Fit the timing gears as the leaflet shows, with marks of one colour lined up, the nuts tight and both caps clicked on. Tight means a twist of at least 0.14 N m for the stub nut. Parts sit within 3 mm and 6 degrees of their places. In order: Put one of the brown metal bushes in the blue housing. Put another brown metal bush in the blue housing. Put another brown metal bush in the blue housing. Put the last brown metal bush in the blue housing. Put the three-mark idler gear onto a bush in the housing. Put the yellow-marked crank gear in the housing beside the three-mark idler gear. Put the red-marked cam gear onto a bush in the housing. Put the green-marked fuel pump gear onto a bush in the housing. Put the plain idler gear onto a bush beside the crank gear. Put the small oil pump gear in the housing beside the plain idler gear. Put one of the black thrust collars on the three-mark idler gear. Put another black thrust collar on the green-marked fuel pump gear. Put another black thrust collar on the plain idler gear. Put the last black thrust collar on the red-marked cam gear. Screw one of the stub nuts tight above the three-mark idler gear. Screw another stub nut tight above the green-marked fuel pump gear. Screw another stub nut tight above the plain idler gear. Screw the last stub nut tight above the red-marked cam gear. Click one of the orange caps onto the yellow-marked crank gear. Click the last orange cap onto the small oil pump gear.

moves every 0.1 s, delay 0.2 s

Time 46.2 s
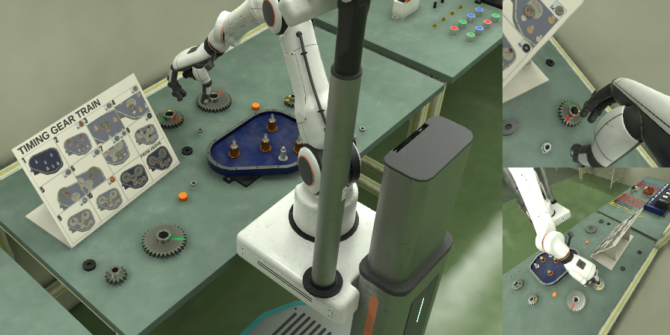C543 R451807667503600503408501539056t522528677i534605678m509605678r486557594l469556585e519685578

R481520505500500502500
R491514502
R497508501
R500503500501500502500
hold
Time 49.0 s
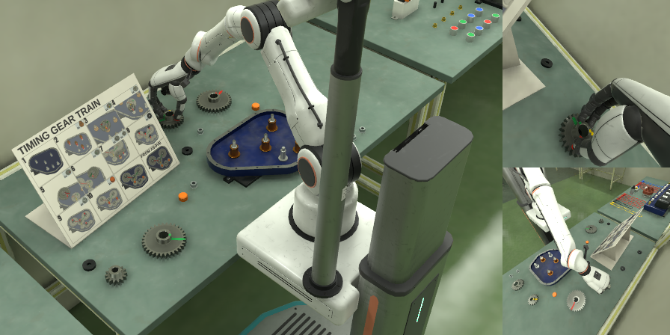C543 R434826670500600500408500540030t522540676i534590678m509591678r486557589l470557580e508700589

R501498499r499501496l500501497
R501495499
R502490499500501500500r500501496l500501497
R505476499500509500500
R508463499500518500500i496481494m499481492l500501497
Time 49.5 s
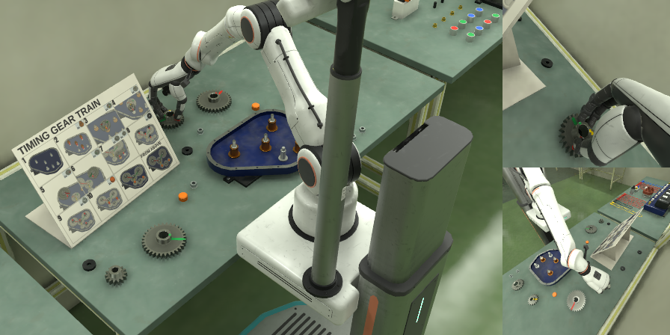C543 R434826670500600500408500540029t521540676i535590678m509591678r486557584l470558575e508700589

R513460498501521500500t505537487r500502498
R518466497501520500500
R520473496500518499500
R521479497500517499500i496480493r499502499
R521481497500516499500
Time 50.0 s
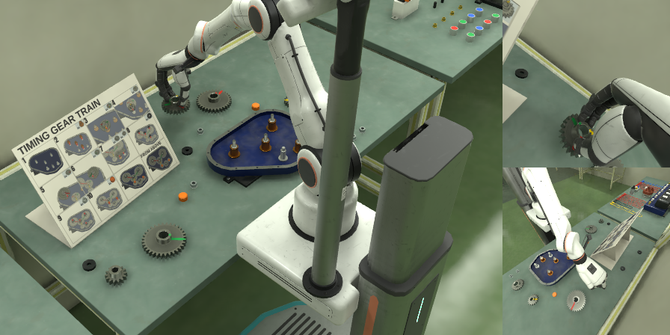C543 R441809669499600500426499567030t521540676i535590678m509591678r486560580l469560572e513687578

R522483497500515499500
R522485497500515499500
R522487497500514499500
R523486498500514498500
R524486498500515498500
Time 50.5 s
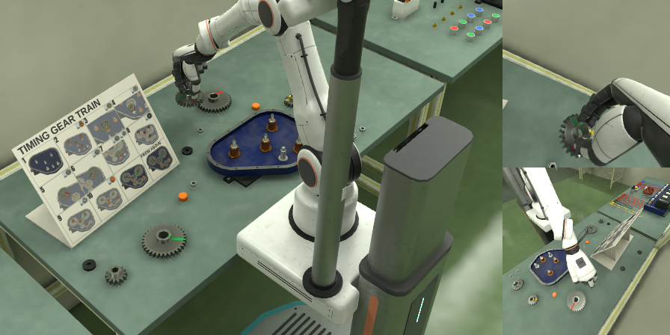C543 R452802668498600500450499586030t521540676i534590678m509591678r486561579l469560572e518679569

R525487496501516499500
R529486493501519499500
R534485491500522499500
R540484485500527498500
R545485479500531498500
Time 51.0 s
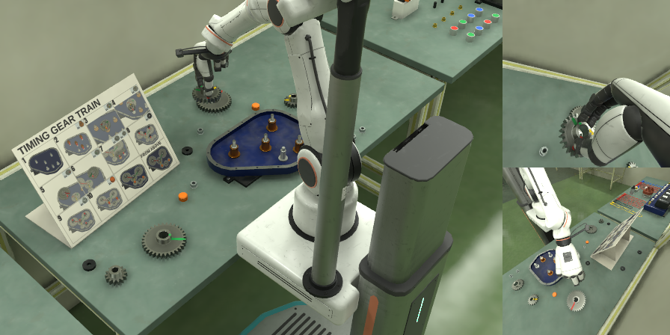C543 R466796665498600500480499598030t521540676i534590678m509591678r486561579l469560572e523674561

R547487472500533498500t506537487
R547490466500535498500
R545494459499537498500
R541498455499537498500
R538507456499536498500
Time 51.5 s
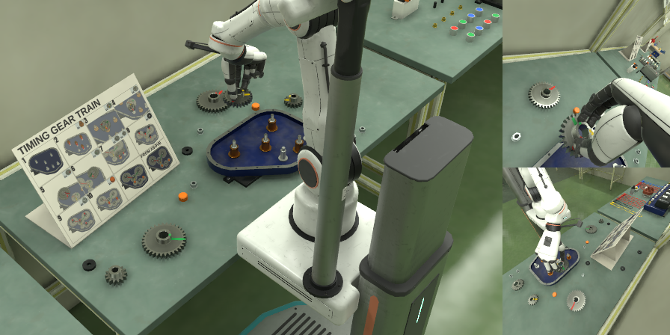C543 R491791651498600501540500592030t521540676i534590678m509591678r486561579l469560572e530667548

R536517458498536499500
R526523470498530499500
R515525483498523498500
R507519492498515498500
R503511497498509499500
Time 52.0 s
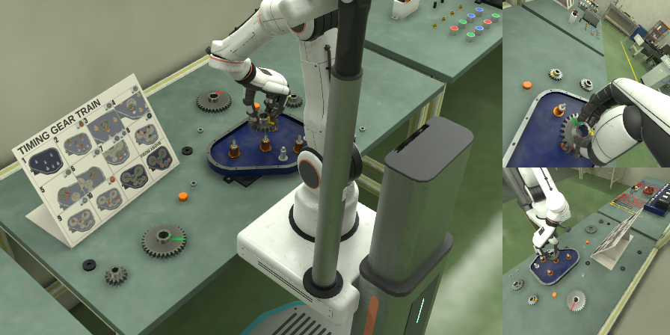C543 R508797632498600502584501554030t521540677i534590678m509591678r486561579l469560572e531666544

R501504499
hold
hold
R501501500500502500500
R501505500501504500500
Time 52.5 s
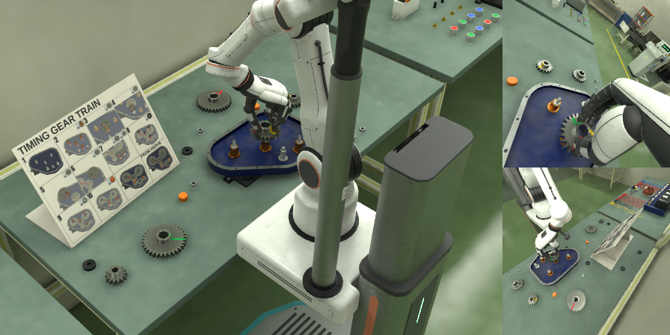C543 R509804630499600501592500540030t521540677i534590678m509591678r486561579l469560572e526669550

R501509500
R501511500500501500500
R501509499
R500506499
R500504499
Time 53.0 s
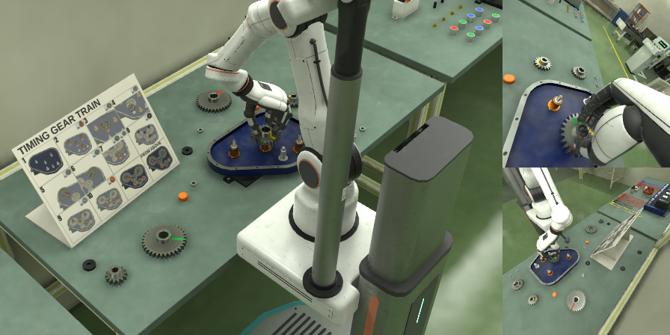C543 R510810630500600501593500536030t521540677i534590678m509591678r486561579l469560572e524670554

R501504500
R501505500
R501506499
R500505499
R500505499
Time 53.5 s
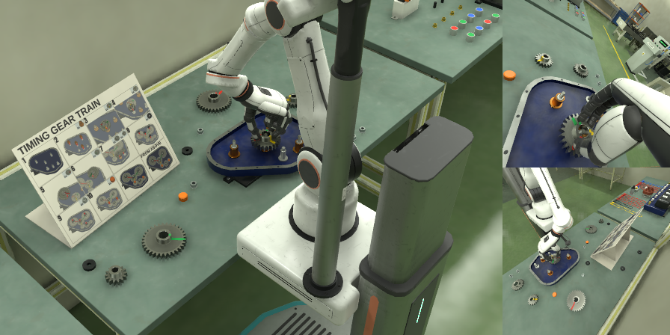C543 R510813630499600501593500537030t522539677i534590678m509591678r486561579l469560572e522672557

R501505500
R501505499
R501504499
R500503499
R500501500
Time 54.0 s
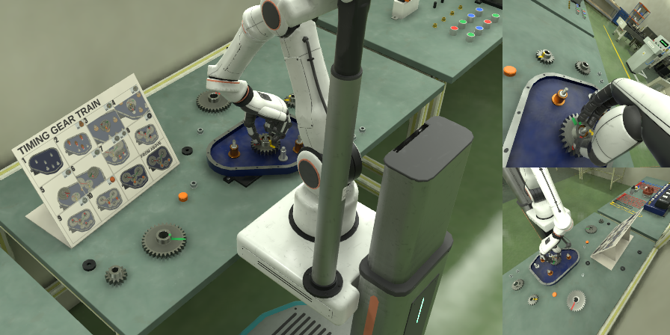C543 R510818630499600501593500537030t521539677i534590678m509591678r486561579l469560572e520673559

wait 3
R501500499t503519495i498490497m499491497
Rt500499500i500499500m500499500
R501499499i500501500m500501500
Rt500499500i500502500m500502500
Rt500499500i500502500m500502500
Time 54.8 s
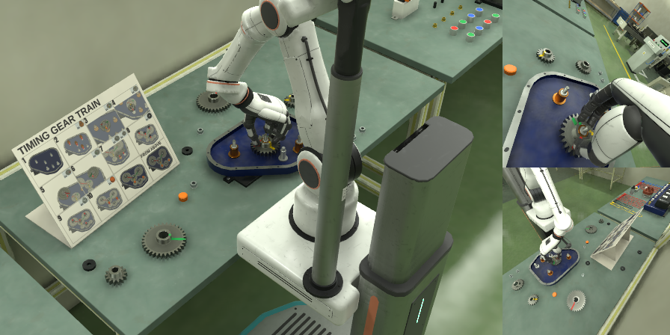C543 R510819630499600501593500537032t521537677i534591679m509592678r486561579l469560572e519674560

Rt500498500i500502500m500503500
Rt500493500i500509500m500507500r500498505l501498505
Rl500498504
Rt500497500i500505500r500497509l501497508
Rt500501500r500499506l500499505
Rr500500505l500500504
Rr500500503l501500502
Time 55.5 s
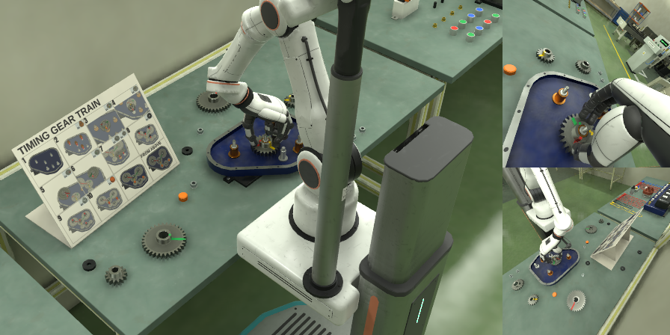C543 R510819630499600501593500536049t521530677i534601679m509600678r486559584l469558576e519674560

R500496500r500500503l501500502
R500490500r500500503l501500502
R502477503500498500500r500499502l500500502
R505461509500494500500r500499502l500499502
R509458522500490500500
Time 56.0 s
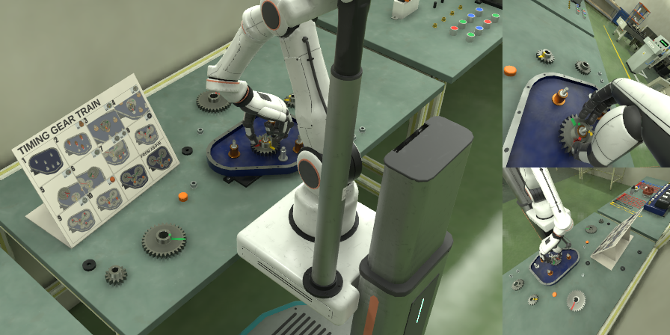C543 R510817630499600501593500537047t521532677i534600679m509600678r486558592l469557583e520673559

R516469538500488500500l501499501
R520484550500487500500
R522495555500487500500
R522503555501487499500
R521507555502487499500
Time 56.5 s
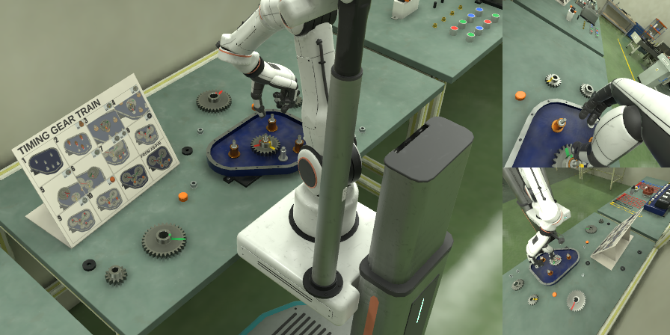C543 R516800646499600500585501553047t521532677i534600679m509600678r486557594l470555585e529669554

R521511555502487500500
R522514554502488500500
R521518551502488500500
R519523547502488500500
R515526538503489500500
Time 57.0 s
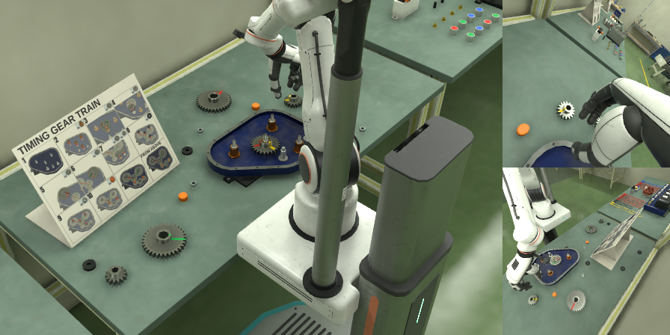C543 R527805677499600499569502573047t521532677i534600679m509600678r486557594l470555585e531676571

R509525523503492500500
R504519510503495500500
R502512503502498500500
R501506500502499500500
hold
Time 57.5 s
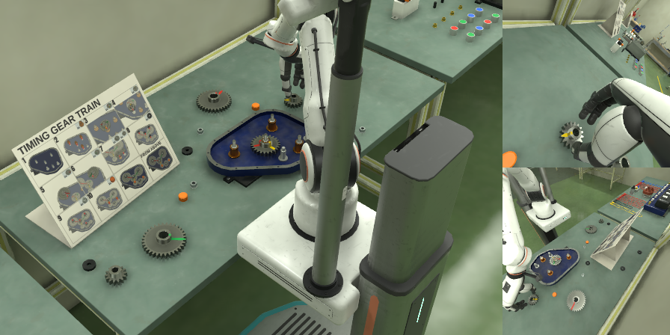C543 R534818694499600499555501584047t521532677i534600679m509601678r486557594l470555585e534686585

R500499499
hold
hold
hold
hold
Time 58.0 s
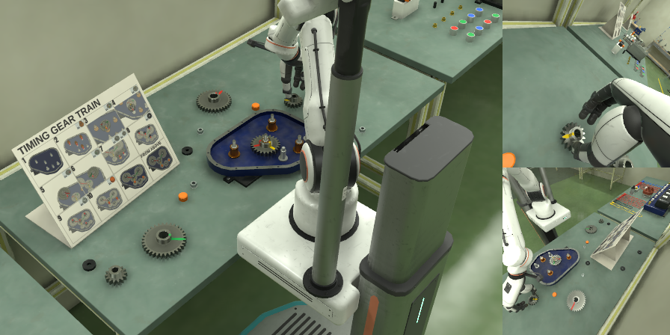C543 R534819694499600501554500584047t521532677i534600679m509601678r486557594l470555585e534687586

R499499498
hold
R500499499
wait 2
R500506499t500504500i500495500m500496500
R500512500t500506500i500493500m500494500
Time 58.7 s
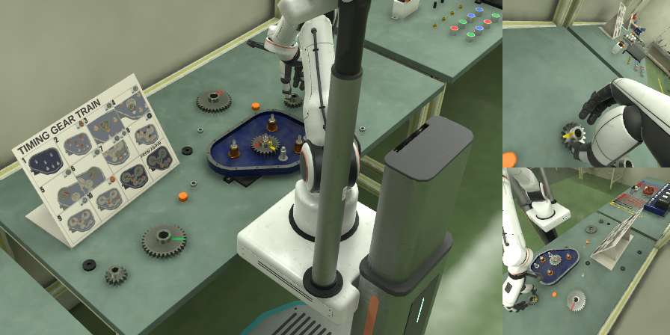C543 R534820694499600501554500584047t521532677i534600679m509601678r486557594l470555585e534687586

R500514500i500493500m500494500
R500511499500500499500t500505500i500493500m500494500
R500506499t500505500i500493500m500494500
Rt500505500i500493500m500494500
R500500498t500505500i500493500m500494500
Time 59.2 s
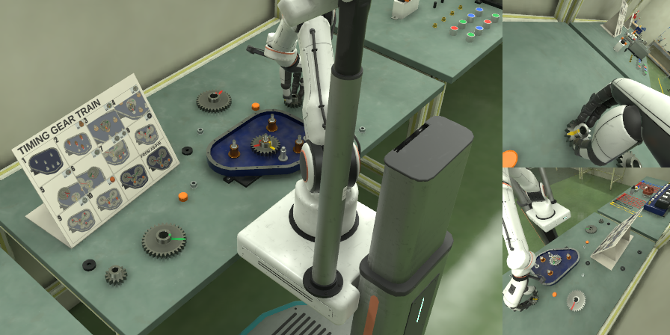C543 R534826694500600500554500584031t522539677i534591679m509592678r486557594l470555585e533690589

Rt500500499i499492499m500494499
Rt500502499i499496499m500498499
Rt501515496i498491497m500494497r500500498l500501498
Rt503531491i497487495m499490495r500500496l501500496
Rt504540486i497481493m499484493r500500496l501501496
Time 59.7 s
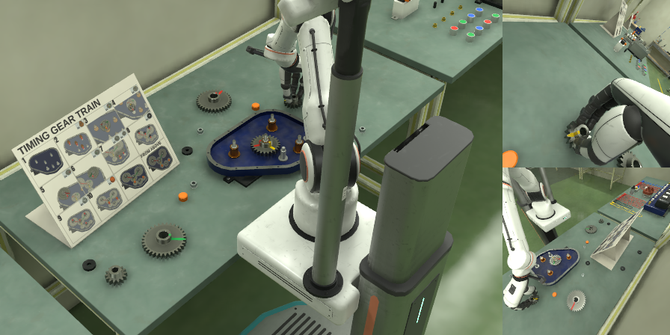C543 R534826694500600501554499584023t521540677i534584679m509586678r486557594l470555585e533690589

Rr500500496l501501496
R500497499i496480493r500500496l501501496
R500491498r500500496
R499475492500505500500m499483492r500501496l500501497
R498460482500510501500i496480492r500501496l500501497
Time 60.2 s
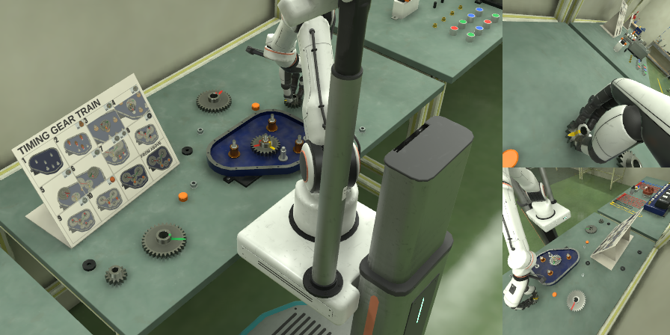C543 R534825694500600500554500584019t521544676i535584679m508585678r486557587l470557578e533690589

R495456466500514500500
R492462451499516500500m500483492r500501496l500501497
R491470443499516500500
R491476439499516500500
R491482437498517500500t505536486r499502498l500501499
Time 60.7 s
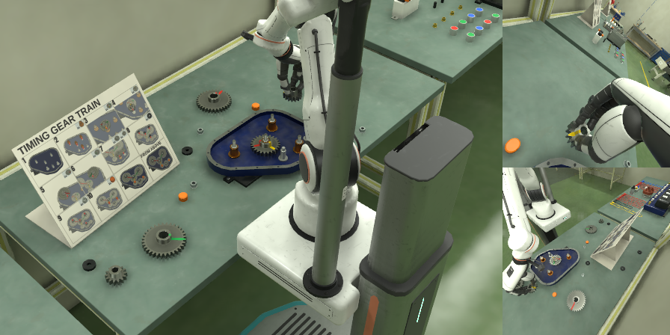C543 R531807678499600502572499570018t521545676i535583678m508585678r486558582l470558574e532678574

R490485436498517500500
R490490436498516500500
R491494435497516500500
R491500436497517500500
R491505439498516501500
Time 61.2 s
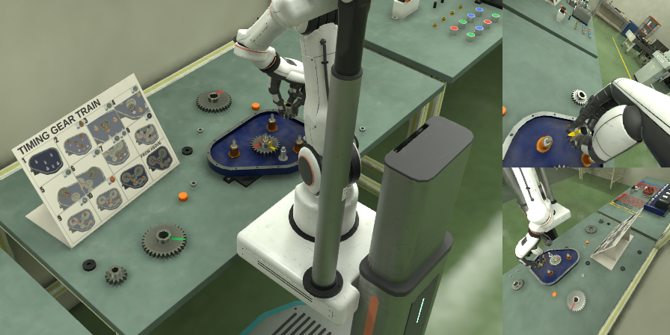C543 R526799644500600503589499545018t521545676i535583678m508585678r486560580l469560572e532668552

R493511454498513501500
R496515469497510500500
R498514484497506500500
R500509493498503501500
R501504498
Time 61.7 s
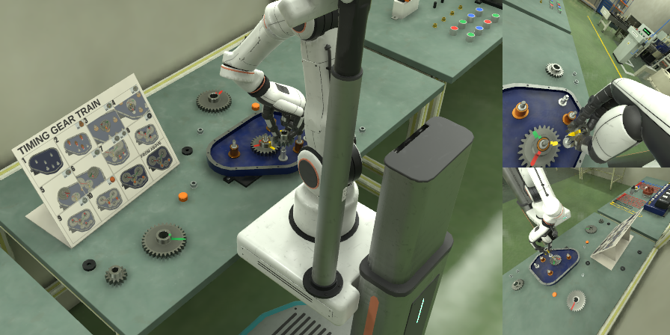C543 R522804619500600502598499522018t521545676i535583678m508585678r486560580l469560572e532666544

hold
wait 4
R500499500
Rt506536486r500502499
hold
hold
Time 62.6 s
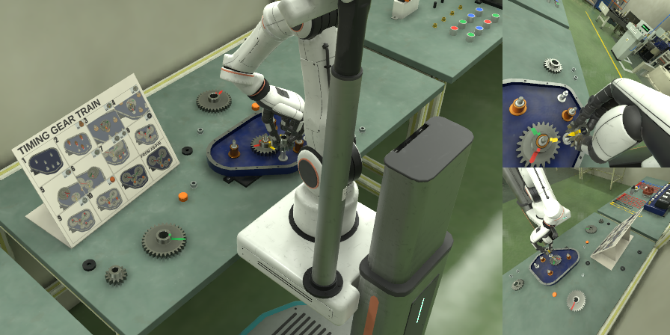C543 R522806618499600501598501520018t521545676i535583678m508585678r486560580l469560572e531667546

R501502500500502499500
R501505501501503498500
R500508501501502498500i494480492
R500509500500501499500
R501508500
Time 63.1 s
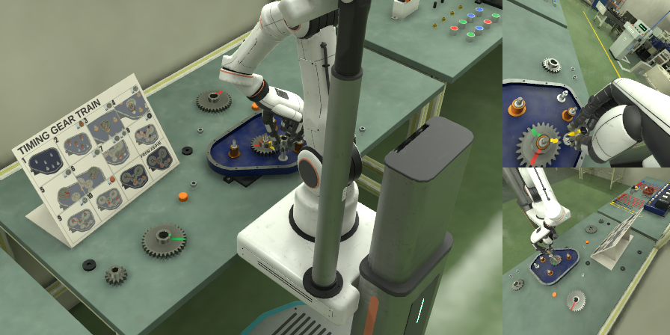C543 R522808618501600501598499518018t521545676i535583678m508585678r486561579l469560572e530668548

R501505500
R500504499
R500505499
R501505499
R501506500
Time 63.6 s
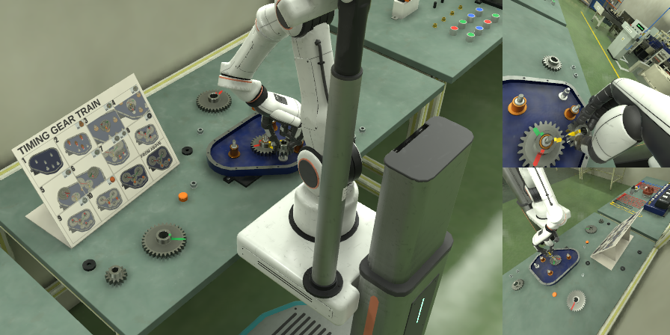C543 R522812618502600501599498517018t521545676i534584679m508585678r486561579l469560572e527669552

R500506500
R500506499
R501506499
R501506500
R500506500
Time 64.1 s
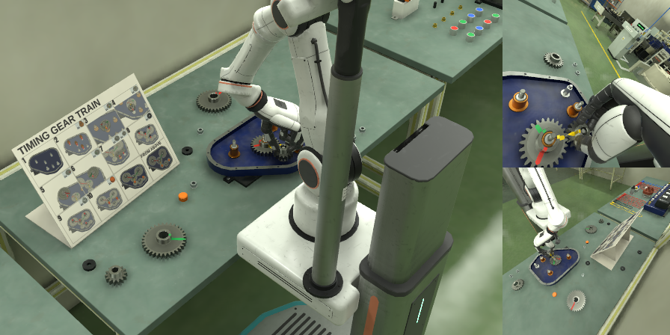C543 R522816618502600501599498517018t521545676i534584679m508585678r486561579l469560572e525670555

R500504499
R501501499
R501500500
hold
hold
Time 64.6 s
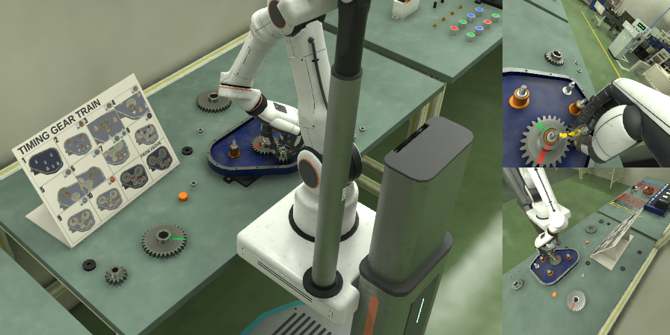C543 R522819618502600501599498517018t521545676i534584679m508585678r486561579l469560572e524671557

R500501500t502519494i498489496m500491496
Rt500501500i500499500m500499500
R500500500t500499500i500501500m500501500
Rt500498500i499502500m500501500
Rt500498500i499502500m500502500
Rt500498500i500502500m500502500
Rt500492500i500511499m501509500r500498505l501497503
Rt501485500i500516499m501516499l500498504
R501500499t501481500i500517499m501516500r500497510l501497508
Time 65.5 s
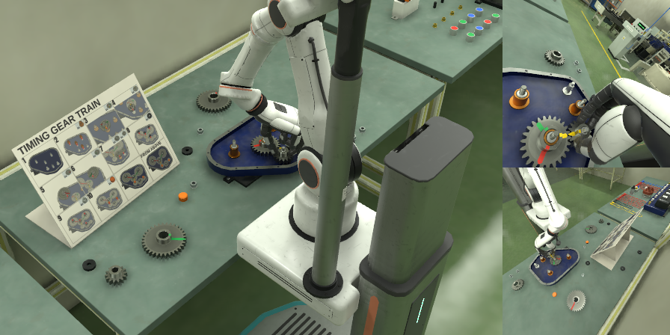C543 R522819618501600501599498517025t521542676i534588679m507589678r486561579l469560572e524672557

Rt500492500i500509500m501509500r500499506l500500505
Rt500499500r500500505l501499503
Rr500500503l500500502
Rr500500503l500500502
R500499500r500500503l500500502
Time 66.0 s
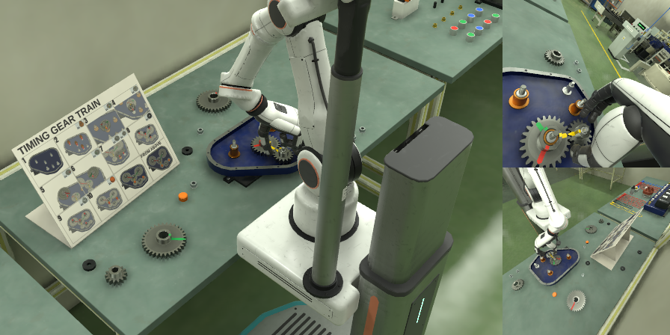C543 R522819618502600501599498517058t522526676i534605678m509606678r486559590l469556580e524672557

R500495500r500499502l501500502
R500489500l501500502
R496478502r500499501l501500502
R489463507500499500500l501499501
R477459516500498500500
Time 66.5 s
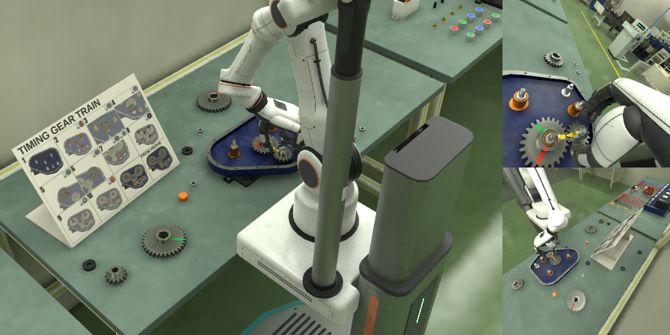C543 R522816618502600501599498517057t522527676i534605678m509606678r486557593l470556584e525671555

R463470525499498500500
R454484532499498500500
R451494535500498501500
R451499538500498501500
R455502540500497501500
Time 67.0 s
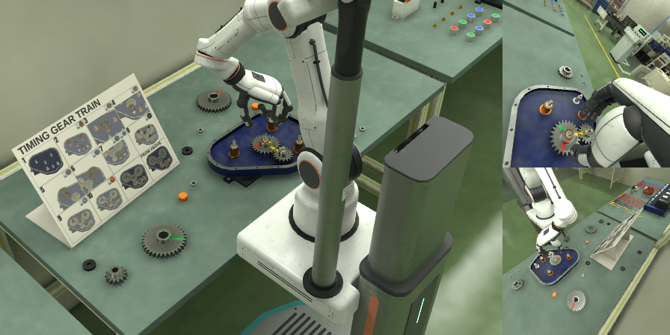C543 R507801629502600501598498520057t522527676i534605678m509606678r486557594l470555584e523671553

R459504544
R463506548501497502500
R469508551501497502500
R475510553501497502500
R479512556
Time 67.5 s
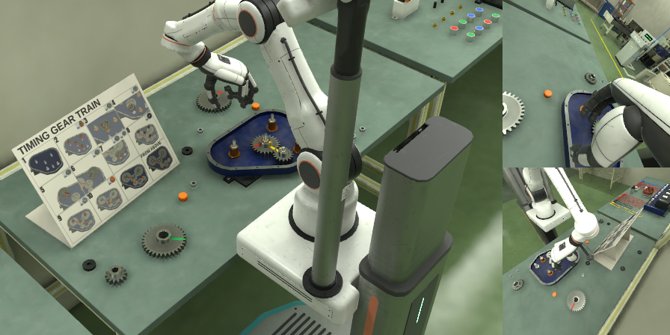C543 R481802654502600500597498524057t522527676i534605678m509606678r486557594l470555584e508684570

R483513558501498502500
R487516553501497502500
R490518546
R491519537502498501500
R493519527502498501500
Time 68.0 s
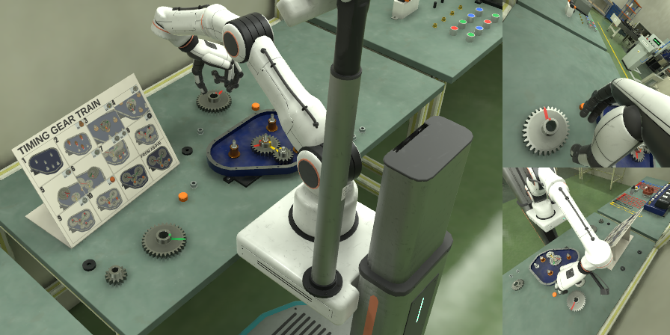C543 R471810683501600499596499528057t522527676i534605678m509606678r486557594l470555584e498709589

R496519518
R499515510502499501500
R500508504
R500503501
hold
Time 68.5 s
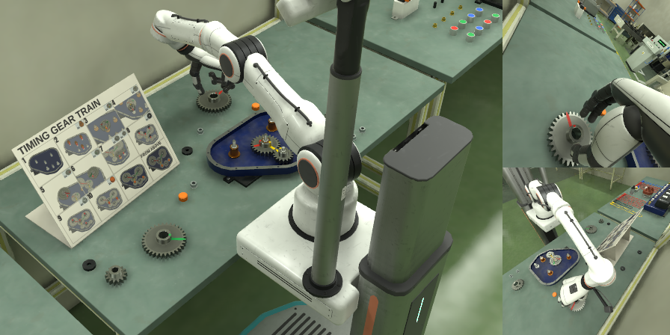C543 R468819694501600500596500529057t522527676i534605678m509606678r486557594l470555584e495729597

hold
hold
R501505500t500504500i500496500m500496500
R501512499501499501500t500505500i500495500m500495500
R501515499i500495500m500495500
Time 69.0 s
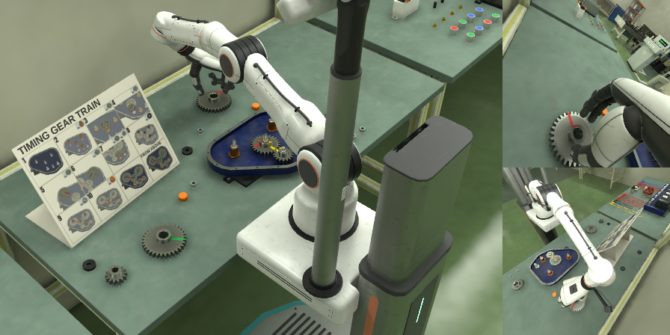C543 R468820695500600501596500530057t522527676i534605678m509606678r486557594l470555584e495729597

R500512499t499504500i500495500m500495500
R500507499t499503500i500495500m500495500
Rt500504500i500495500m500495500
R501501499t500504500i500495500m500495500
Rt500505500i500495500m500495500
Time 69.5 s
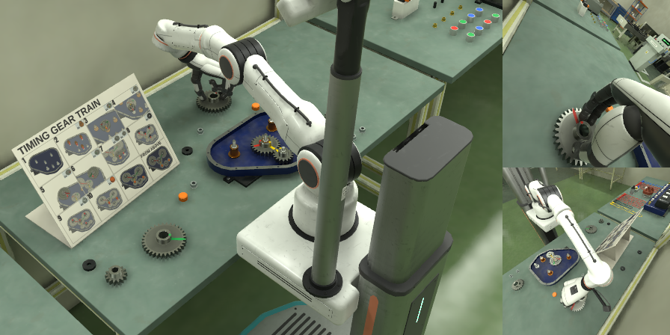C543 R468826695499600501595500530042t521533677i534597678m509597678r486557594l470555584e495731597

Rt500505500i500495500m500499500
Rt500505500i500494500
Rt500505500i500499500m500501500
Rt501506499i499496499m500496499
Rt502520494i498490496m500490496r500501496l500501497
Rt503532489i497482494m499483494r500500496l501500496
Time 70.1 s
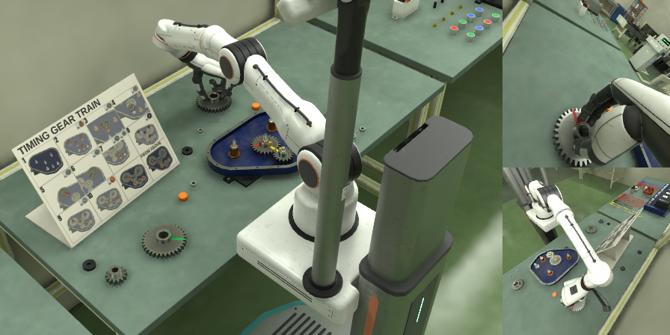C543 R468826695499600502595500530033t521538677i534591679m509594678r486557594l470555584e495731597

Rt504536487i497481494m499482493r500500496l501501496
R501499499i497480494r500500496l501501496
R501498499r500500496
R501496499r500501496l500501497
R501494499r499501496l500501497
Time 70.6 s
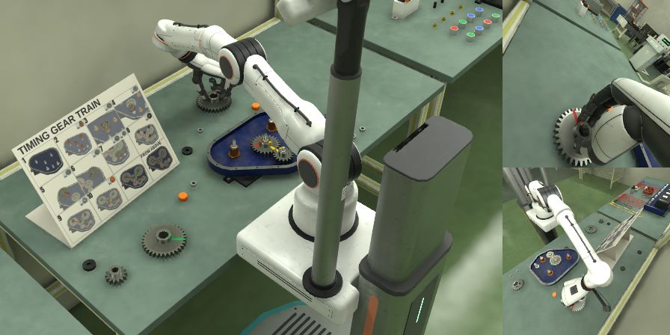C543 R468826695499600501595500531029t521541676i534590678m508592677r486557588l470557579e495731597

R501491499500501500500
R501486498500502500500r499501496l500501497
R501478496500504500500
R502471493500506500500t503535487r500501497l500501497
R504463485500508500500r500502498
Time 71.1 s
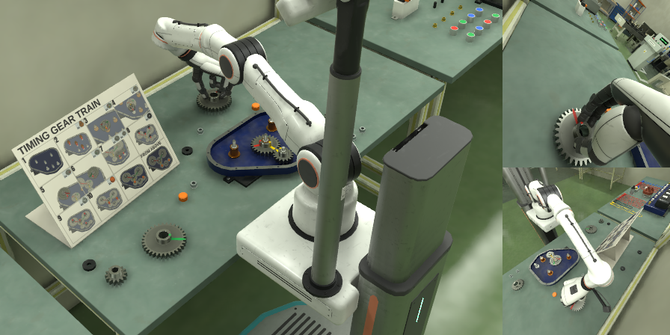C543 R468823694500600501596500528029t521541676i534590678m508592678r486558582l469558574e495730597

R506462476500510500500
R509465464500512500500
R512469455499514500500
R514472447499515500500
R515475442499516499500
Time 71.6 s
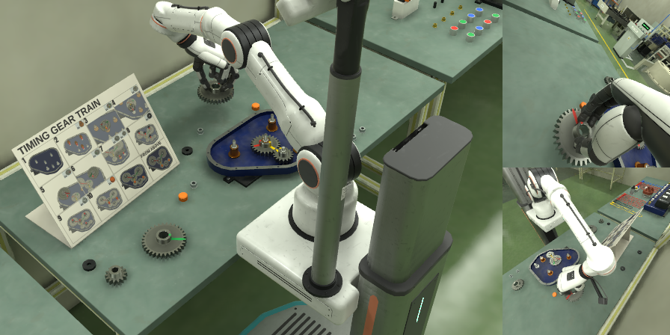C543 R471807682499600502599501510029t521541676i534590678m508592678r486560580l469559572e497716592

R516480438498517499500
R516483438498517499500
R516488439498516499500
R515493442497515499500
R514498449497514499500
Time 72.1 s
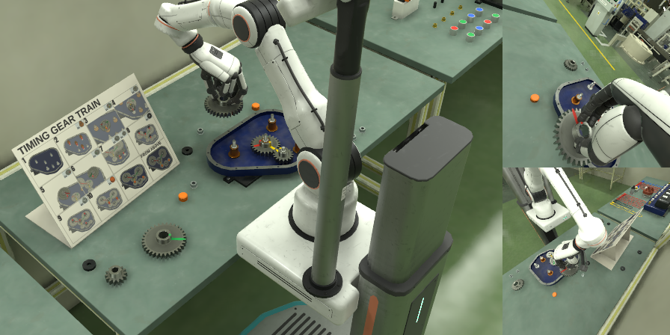C543 R478798654498600503599502483028t521541676i534590678m508592678r486560580l469559572e504691577

R512501457498512499500
R510504465498510499500
R507507473498508499500
R505509483498506500500
R503509490498505500500
